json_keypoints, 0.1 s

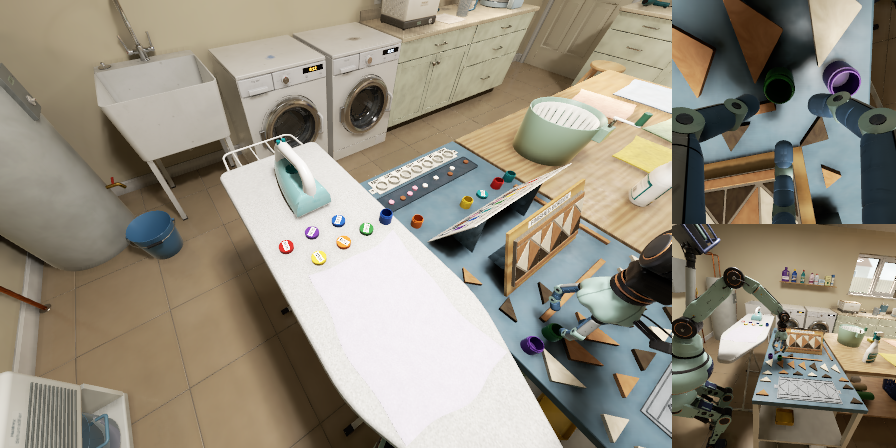R 508 -42 86, 0 1 -100, -43 90 1, 47, tips 0 -32 147, 28 16 147, -27 16 146. Base. Camera 38 255 665, 51 38 -77, 60 -80 0
{"arm": {"points": [508.8, -42.5, 206.3, 522.6, -72.3, 86.0, 493.8, -11.4, 86.5], "thumb": [0.0, -31.9, 146.6], "index": [27.5, 15.6, 146.9], "middle": [-27.5, 15.6, 146.4]}, "base": [0.0, 0.0, 0.000]}

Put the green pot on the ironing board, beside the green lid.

{"arm": {"points": [509.8, -50.4, 193.3, 523.2, -80.5, 73.0, 495.1, -19.2, 73.5], "thumb": [0.0, -31.7, 146.5], "index": [27.0, 16.3, 146.8], "middle": [-28.0, 16.1, 147.2]}}
